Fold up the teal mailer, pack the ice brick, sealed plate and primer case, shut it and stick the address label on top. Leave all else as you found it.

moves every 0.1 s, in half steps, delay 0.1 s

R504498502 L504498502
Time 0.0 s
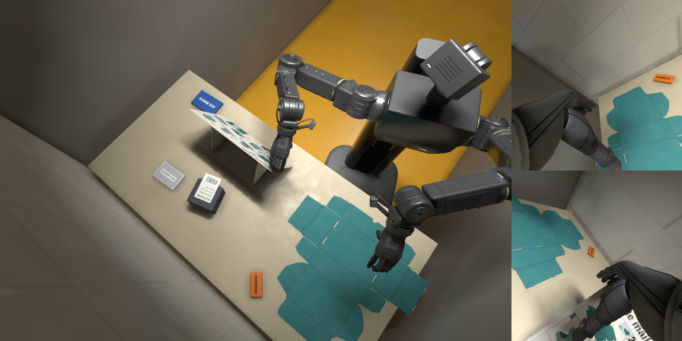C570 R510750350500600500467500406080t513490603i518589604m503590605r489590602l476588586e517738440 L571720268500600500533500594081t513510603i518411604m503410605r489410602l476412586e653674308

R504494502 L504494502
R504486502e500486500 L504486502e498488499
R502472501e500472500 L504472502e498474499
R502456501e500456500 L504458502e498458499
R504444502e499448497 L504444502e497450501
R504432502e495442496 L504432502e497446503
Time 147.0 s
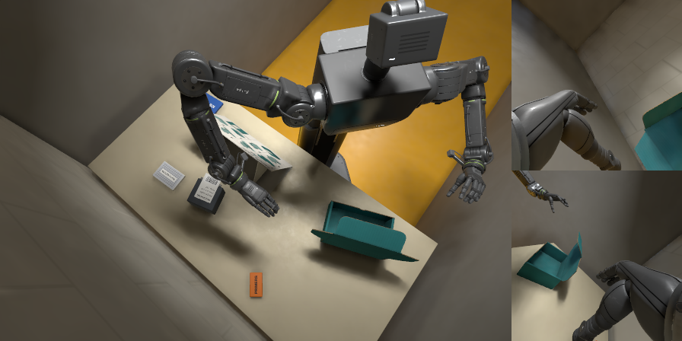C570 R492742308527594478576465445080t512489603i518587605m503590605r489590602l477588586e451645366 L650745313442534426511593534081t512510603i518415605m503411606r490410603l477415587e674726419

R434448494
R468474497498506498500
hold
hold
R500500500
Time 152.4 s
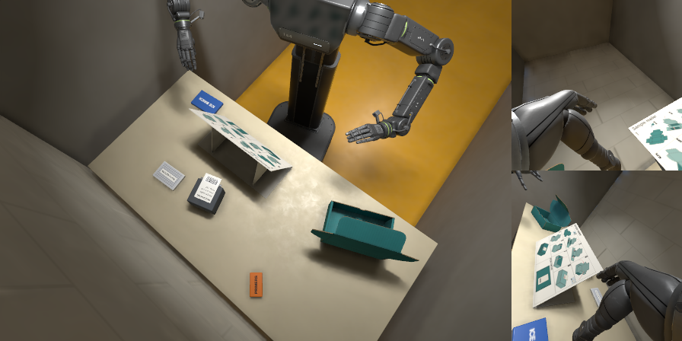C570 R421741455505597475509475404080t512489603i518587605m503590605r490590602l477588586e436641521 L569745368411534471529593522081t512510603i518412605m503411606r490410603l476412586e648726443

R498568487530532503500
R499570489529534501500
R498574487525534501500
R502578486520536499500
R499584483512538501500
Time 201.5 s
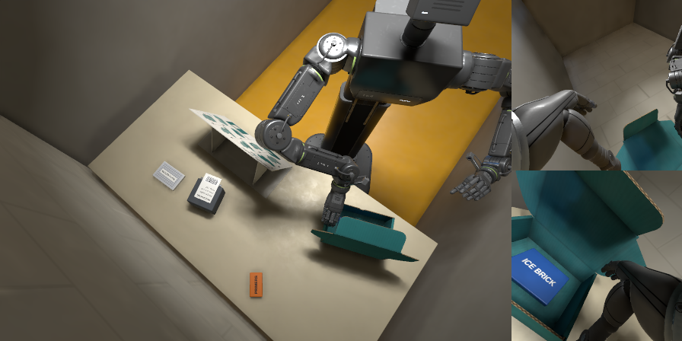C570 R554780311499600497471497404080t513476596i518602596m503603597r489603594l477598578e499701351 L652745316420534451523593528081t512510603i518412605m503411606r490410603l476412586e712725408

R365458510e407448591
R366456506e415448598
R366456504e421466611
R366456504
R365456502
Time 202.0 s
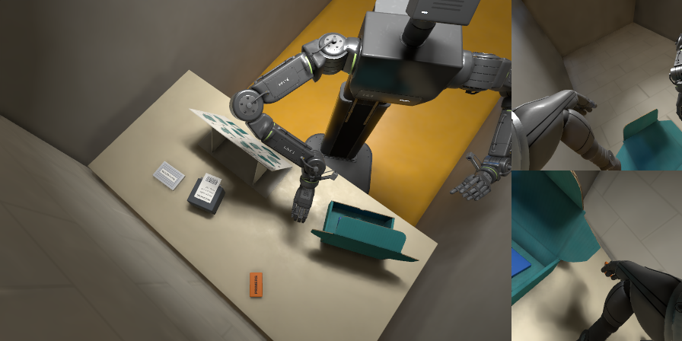C570 R529772312499600497471497404080t513476596i518602596m503603597r489603594l476598578e480691370 L652745316420534451523593528081t512510603i518412605m503411606r490410603l476412586e712725407

R367454500
R369456501
R369454501
R367454502
R367454502
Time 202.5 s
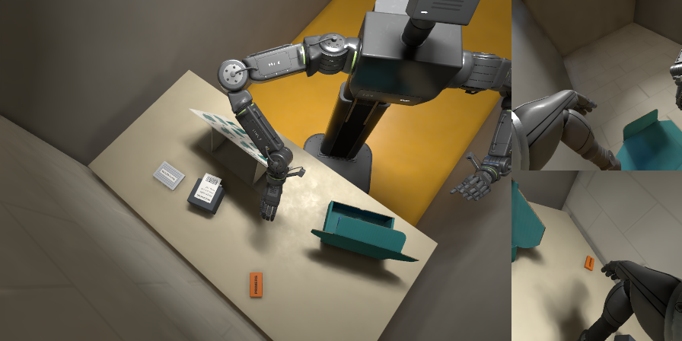C570 R498762312499600498471498404080t513476596i518602596m503603597r489603594l476598578e470687393 L652745316420534451523593528081t512510603i518412605m503411606r490410603l476412586e712725407

R367456502
R367456502
R367454502
R376456502
R413468502
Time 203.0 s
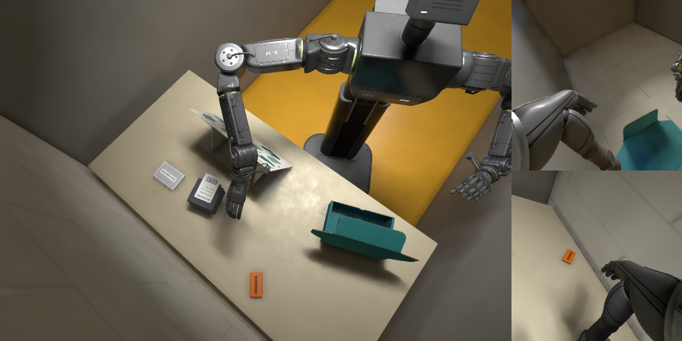C570 R473754312500600498471498404080t513476596i518602596m503603597r489603594l476598578e468685406 L652745316420534451523593528081t512510603i518412605m503411606r490410603l476412586e712725407

R453482502
hold
hold
R502498502
hold
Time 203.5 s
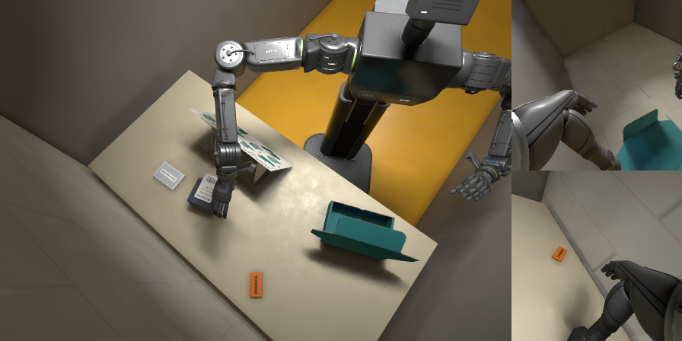C570 R461750312499600498471498404080t513476596i518602596m503603597r489603594l476598578e468685408 L652745316420534451523593528081t512510603i518412605m503411606r490410603l476412586e712725407

hold
hold
R505500503
hold
hold
hold
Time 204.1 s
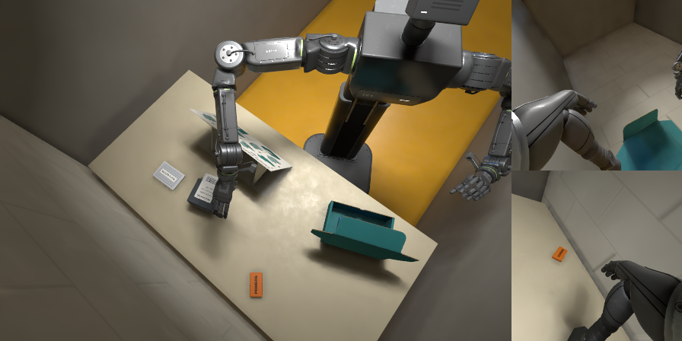C570 R462750312499600498471497404080t513476596i518602596m503603597r489603594l476598578e468685408 L652745316420534451523593528081t512510603i518412605m503411606r490410603l476412586e712725407

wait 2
B500496499
B500487497
B500476495
B499467493
B499458491
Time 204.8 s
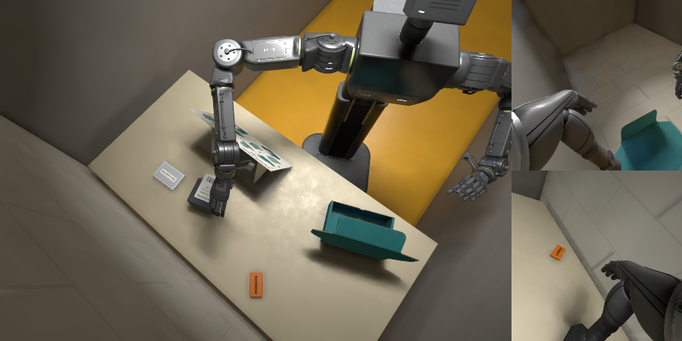C570 R458749314499600498470497405080t513476596i518602596m503603597r489603594l476598578e463685410 L648746316419534452522593528081t512510603i518412605m503411606r490410603l476412586e707725407

B499450490
B498444488
B498439487
B498436486
B498434486
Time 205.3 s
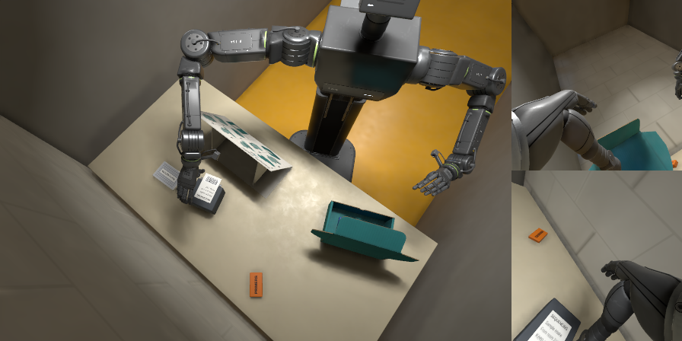C570 R427750326499600498467497406080t513476596i518602596m503603597r489603594l476598578e438685421 L618746321417534455524593527081t512510603i518412605m503411606r490410603l476412586e681725410

B498434486
B498436487
B499440488
B499446489
B499453490
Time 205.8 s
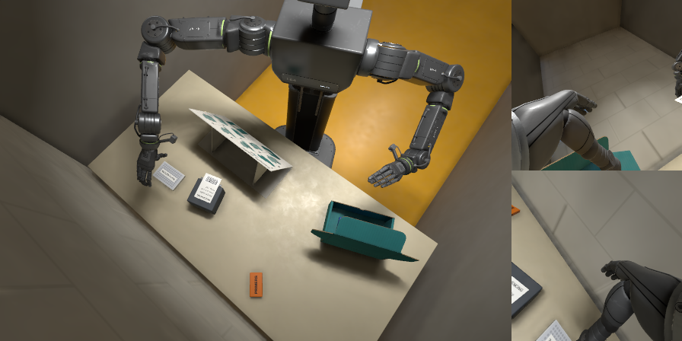C570 R390750343499600498462497408080t513476596i518602596m503603597r489603594l476598578e406685437 L580745329415534459525593526081t512510603i518412605m503411606r490410603l476412586e648725414

B499460491
B499469493
B499479495
B500490498
hold
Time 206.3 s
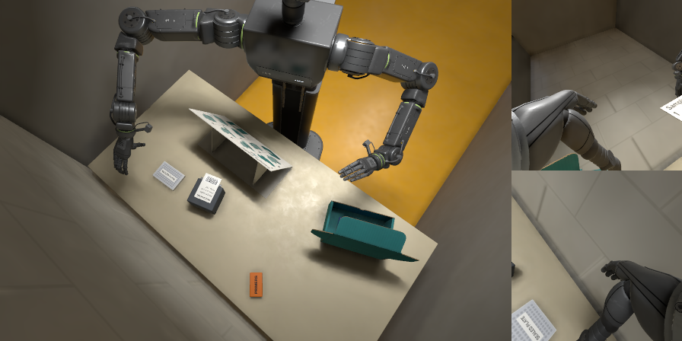C570 R369750353499600498459497409080t513476596i518602596m503603597r489603594l476598578e388685447 L558745333414534462526593525081t512510603i518412605m503411606r490410603l476412586e630725416

hold
hold
hold
hold
hold
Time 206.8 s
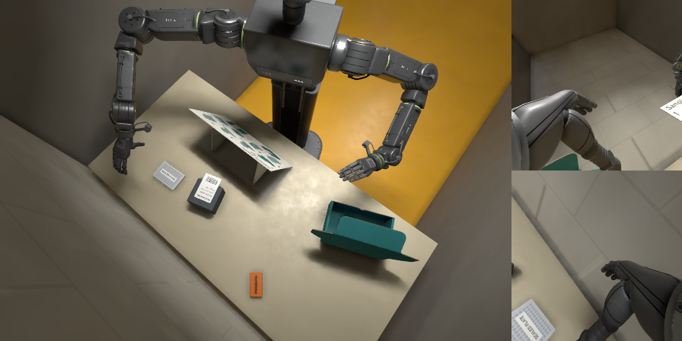C570 R370750353499600498459497409080t513476596i518602596m503603597r489603594l476598578e387685447 L559746333414534462526593525081t512510603i518412605m503411606r490410603l476412586e629725417

hold
hold
hold
hold
hold
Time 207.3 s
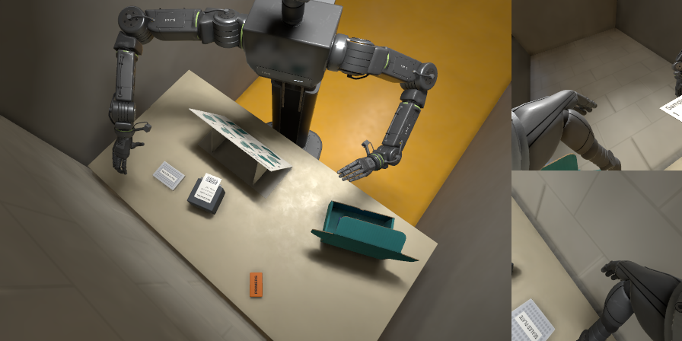C570 R369750353499600498459497409080t513476596i518602596m503603597r489603594l476598578e387685447 L559745333414534462526593525081t512510603i518412605m503411606r490410603l476412586e629725416

hold
hold
hold
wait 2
R515542501
R530584502500502500500
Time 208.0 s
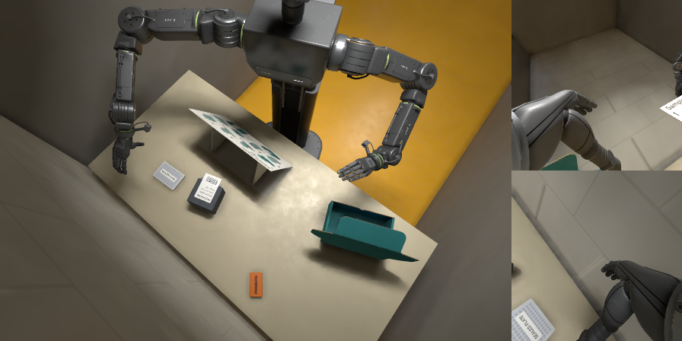C570 R369750353499600498459497409080t513476596i518602596m503603597r489603594l476598578e387685447 L558745333414534462526593525081t512510603i518412605m503411606r490410603l476412586e629725416

R543620502497506497500
R543626502492512490500
R539616501486520484500
R533602503480528479500
R525586506477532476500
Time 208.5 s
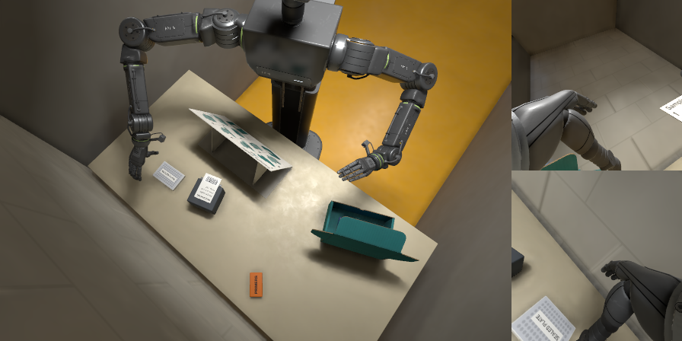C570 R376772352503600494454496411080t513476596i518602596m503603597r489603594l476598578e387690440 L558745333414534462526593525081t512510603i518412605m503411606r490410603l476412586e629725416

R519578506477532476500
R513590506483522482500
R510604503
R505584502e513552470
hold
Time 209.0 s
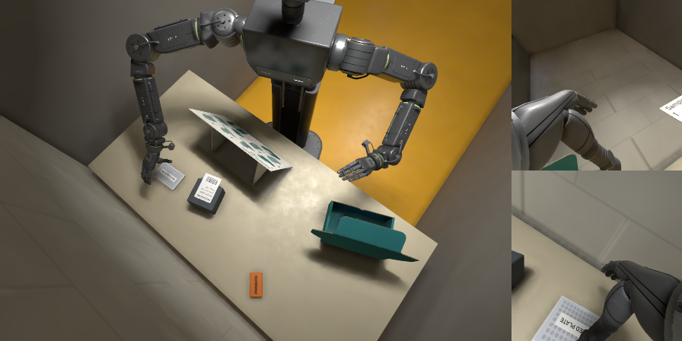C570 R381791353515597480438493422080t513476596i518602596m503603597r489603594l476598578e389702437 L559745333414534462526593525081t512510603i518412605m503411606r490410603l476412586e629725417

R501512502
hold
hold
hold
hold
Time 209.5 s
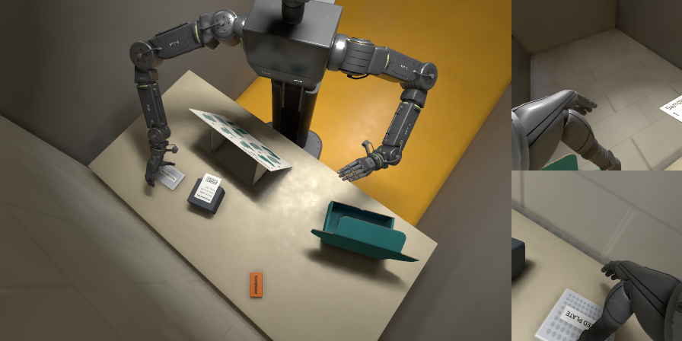C570 R381797353515597479437493422080t513476596i518602596m503603597r489603594l476598578e390705434 L559745333414534462526593525081t512510603i518412605m503411606r490410603l476412586e629725417

R500498500
R500498500
hold
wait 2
R501534521500494500500
R500568538500488500500
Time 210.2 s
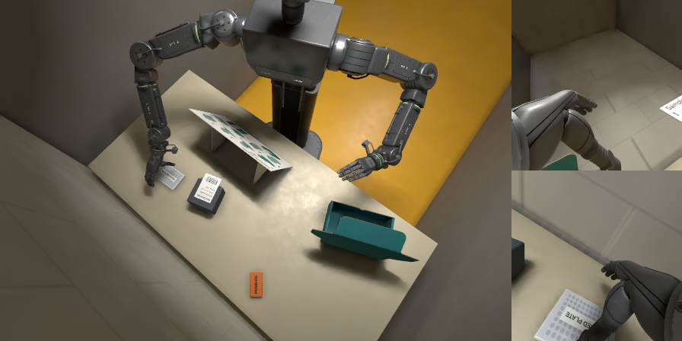C570 R381797353514597479437493422080t513476596i518602596m503603597r489603594l476598578e390705434 L559745333414534462526593525081t512510603i518412605m503411606r490410603l476412586e629725417

R500586538500488500500
R500578525
R502552512
hold
hold
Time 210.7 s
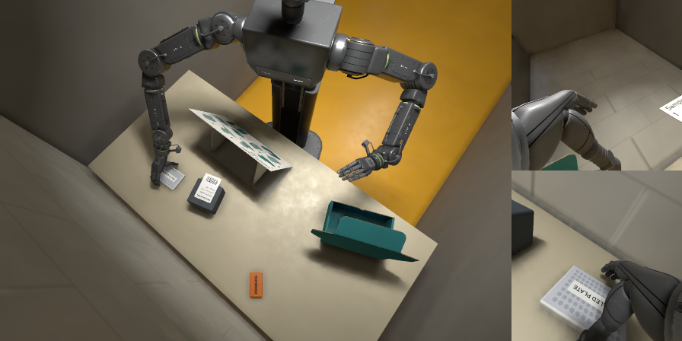C570 R381811358516597480442493419080t513476596i518602596m503603597r489603594l476598578e393716435 L558745333414534462526593525081t512510603i518412605m503411606r490410603l476412586e629725417

Rt500502502i500498502m500497502r500498502l500497502
Rt500508505i500492505m500492505r500492505l500492506
Rt500512507i500488508m500488508r500488507l500489508
Ri500487507m500488506r500488506l500489507
Rt500508504i500487505m500488504r500489504l500491505
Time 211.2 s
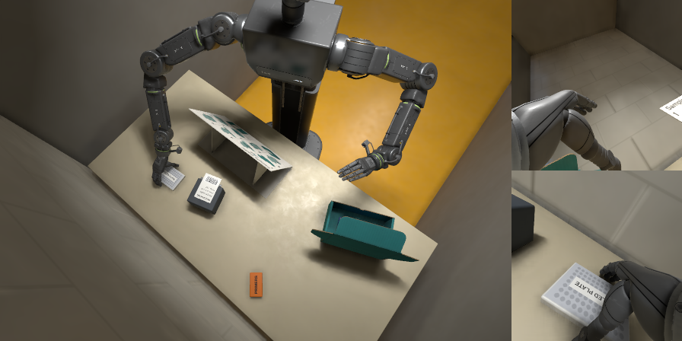C570 R381813358516597480442493419080t512483600i518596600m503596602r489597598l477589585e394717435 L559745333414534462526593525081t512510603i518412605m503411606r490410603l476412586e629725416

Rt500509503i500486503m500487501r500490502l499500500
Rt500504501i500496501m500499500l499499500
Rt500512503i500499500m500501500
Rt500514504m500503500
Rt500515504i500498500m500499500
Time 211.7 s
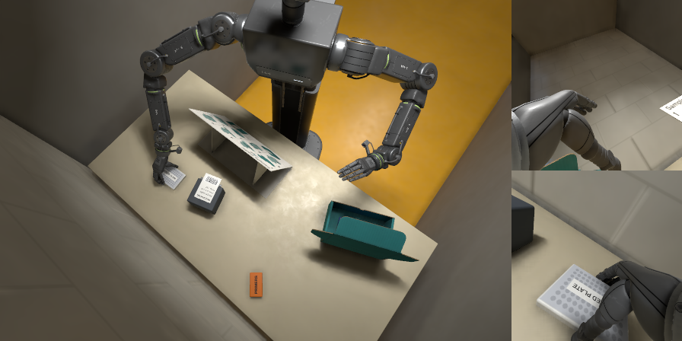C570 R381812358515597480442493419080t513486602i518585606m504586605r490583602l477582589e394717436 L559745333414534462526593525081t512510603i518412605m503411606r490410603l476412586e629725416

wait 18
Rt499513503r501498500
hold
hold
Rt499512503r500497501l500499500
hold
Rt499514503i500496501
hold
hold
hold
hold
hold
hold
hold
hold
hold
hold
hold
hold
hold
Rl498500500
hold
hold
hold
hold
hold
hold
hold
hold
Rt498513504m500499501l499500500
hold
hold
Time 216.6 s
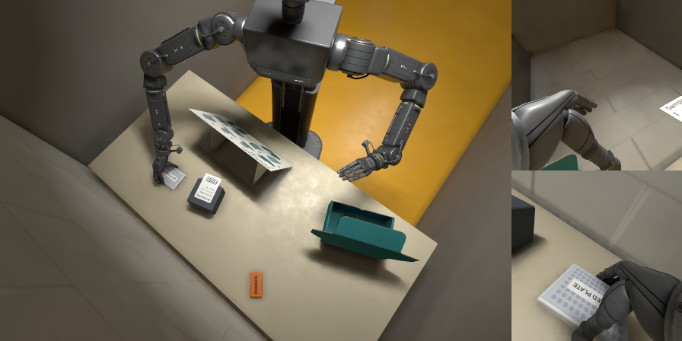C570 R381812358515597480442492419080t513488603i518586605m504585606r490584602l477582589e394717436 L559745333414534462526593525081t512510603i518412605m503411606r490410603l476412586e629725416

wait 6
Ri499497501r500498500
hold
hold
hold
hold
Ri500496501r501496501l500499501
hold
hold
Rt498514504i500495502m500498500l500499500
Rt498516504r500496501
Rt498517504i500493502m500497500l500501500
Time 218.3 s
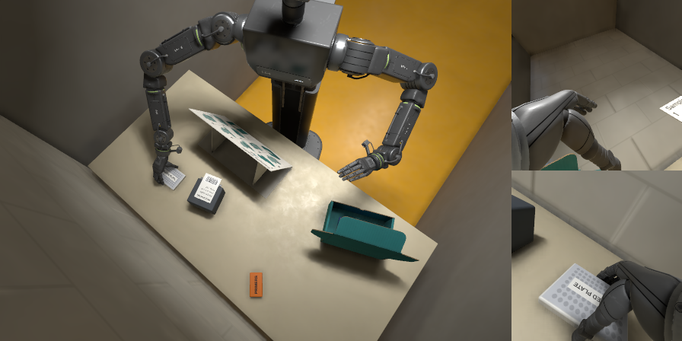C570 R381812358516597480442493419080t513488603i517587605m503586606r490585602l477583588e394717435 L559745333414534462526593525081t512510603i518412605m503411606r490410603l476412586e629725416

Rl500505497
hold
Rt498518504l499504498
Rt498519504i500492502m500496500l499503498
Rt498521504i500491502
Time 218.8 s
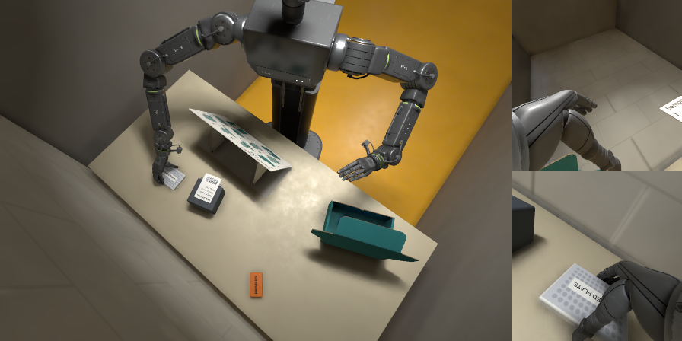C570 R381812358516597480442493419080t513489603i517587605m503586606r489585602l477589585e394717435 L559745333414534462526593525081t512510603i518412605m503411606r490410603l476412586e629725416

Rt498521504m500495500l500498501
Rt499523504i500490503l500498501
Rt499524504m500495500r501495501l500498501
Rt499525504i500489503m500494500l500498501
Rt499526504i500488503l499498501
Rt499528504i500487503r500494501l499498501
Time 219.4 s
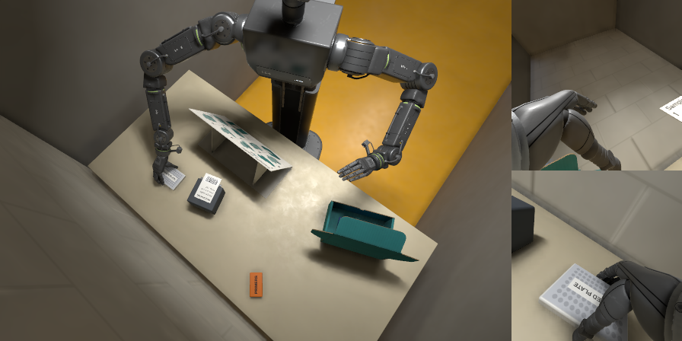C570 R381812358516597480442493419080t512489603i517587605m503585606r490585603l477583589e394717436 L559745333414534462526593525081t512510603i518412605m503411606r490410603l476412586e629725416

hold
Rt499530504i500486503m500493501l499500500
Rt499532503i500485503m500492500l499501500
hold
Rt500534503i499484503m500491500r501493501l499499500
Rt500534502i499482503
Rt500535502m500490500l499500500
Rt499537502i500481503r501492501l500505497
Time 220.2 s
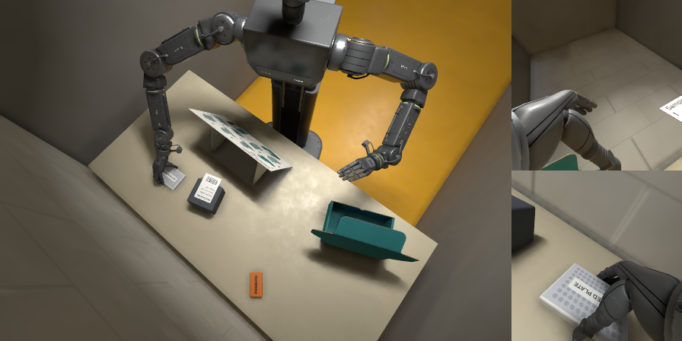C570 R381812358516597480442493419080t513491604i517587605m503586605r489585603l477583588e394717436 L559745333414534462526593525081t512510603i518412605m503411606r490410603l476412586e629725416

R500472500t499538502i500480504m500489501
R499428498
R500390500494500508500t499540501i500479503m500488500l500502499
R506376504488500521500e475422551
R518376496487502530500t500542500i499477503m501487500r500490501
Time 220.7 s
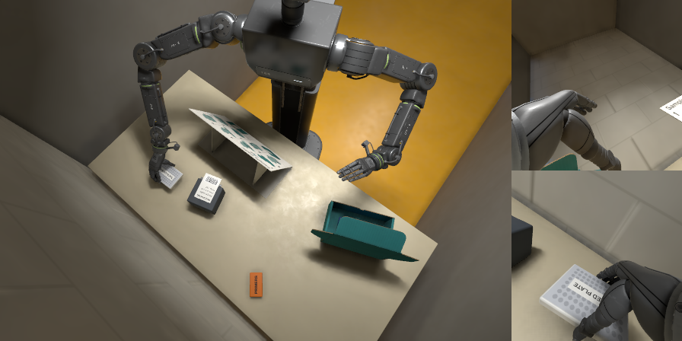C570 R381803357514597480442492419080t512491604i517587605m503586606r489586602l477588585e391709438 L558745333414534462526593525081t512510603i518412605m503411606r490410603l476412586e629725416

R535378477496502531500
R553384456507502519500t500544500i499475503m501486500
R567394443513502502500t500545499
R570408440511500483500
R565420444506496468500
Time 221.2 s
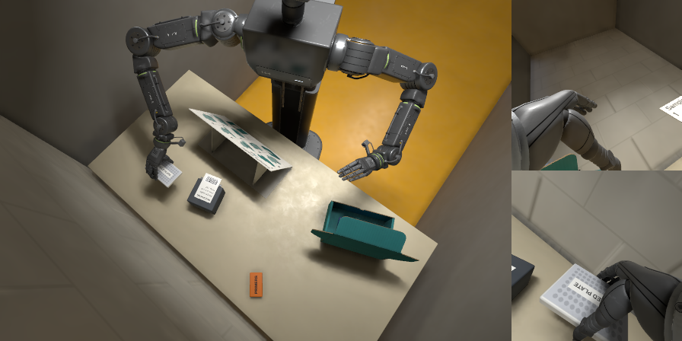C570 R389776351499598479442483420080t512492604i517587605m503586606r489586602l477589585e388699442 L559745333414534462526593525081t512510603i518412605m503411606r490410603l476412586e629725416

R548440460501496466500
R527464480
hold
Ri500474503m500485500r501489502l500499500
hold
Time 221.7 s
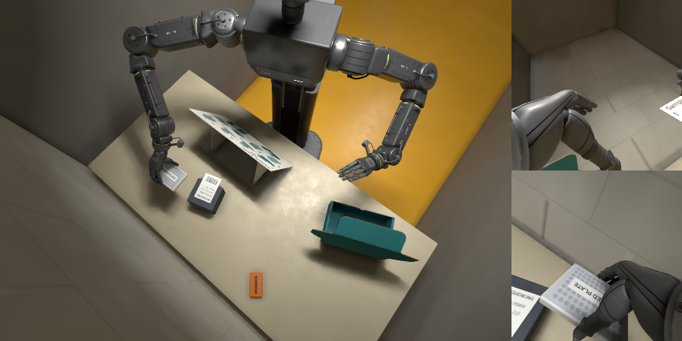C570 R397767344516597481442493419080t513492604i517587605m503586606r489586602l477589585e388696439 L559745333414534462526593525081t512510603i518412605m503411606r490410603l476412586e629725417

hold
hold
B500503501
B500510502
B501520504
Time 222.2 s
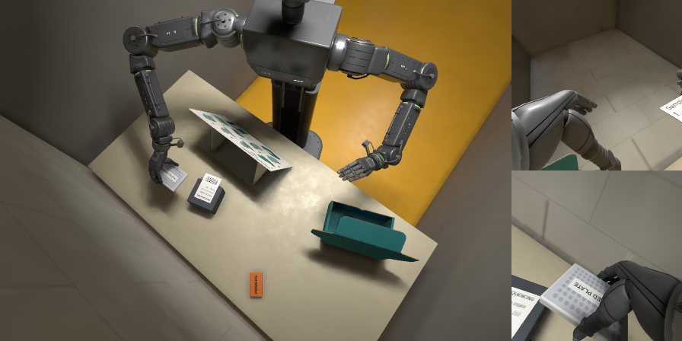C570 R398767344516597481442493419080t513492604i517587605m503586606r489586603l477588585e388696439 L559745333414534461526593525081t512510603i518412605m503411606r490410603l476412586e629725417

B501531507
Rt499544499m501485500r501490501l500501500 B501541509
R509496497 B501549511
R506496500 B501556512
B501562514
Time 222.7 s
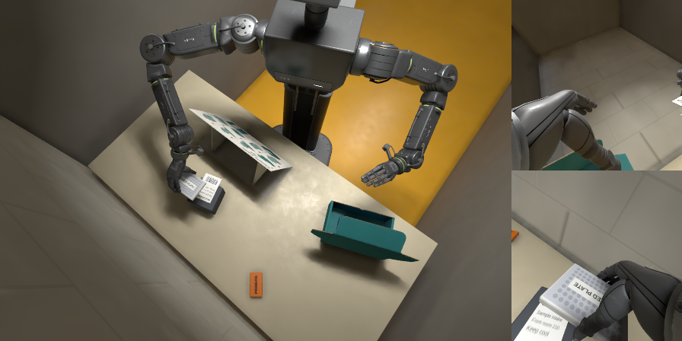C570 R416767335516597481444493417080t512492604i517587605m503586606r489586603l477589585e404696429 L578745328415534459525593526081t512510603i518412605m503411606r490410603l476412586e646725414

B501565514
B501567515
B501567515
B502566515
B502563514
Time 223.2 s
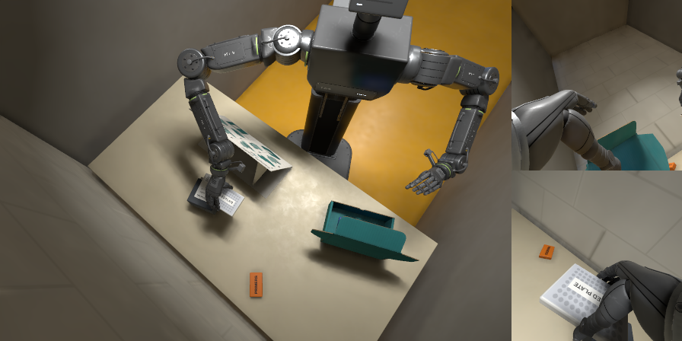C570 R457767317517597482449493414080t512492604i517587605m503586606r489586603l477589585e436696413 L619745320418534455524593527081t512510603i518412605m503411606r490410603l476412586e679725410

B501558513
B501551511
B501543509
B501535507
B500525506
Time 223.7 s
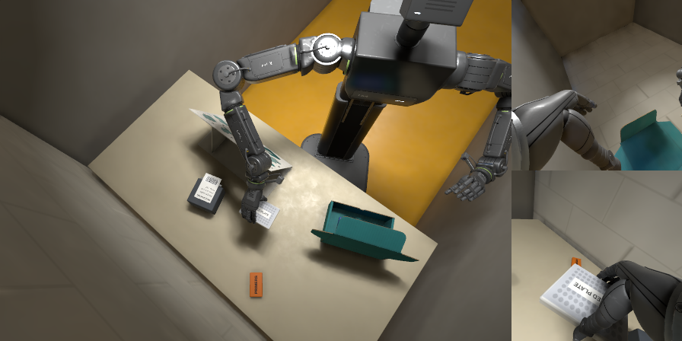C570 R486767307518597483452493413080t512492604i517587605m503586606r489586603l477589585e465696400 L648746316419534452522593528081t512510603i518412605m503411606r490410603l476412586e707725407

B500514503
hold
Rt498543500r501489502l500499500
hold
hold
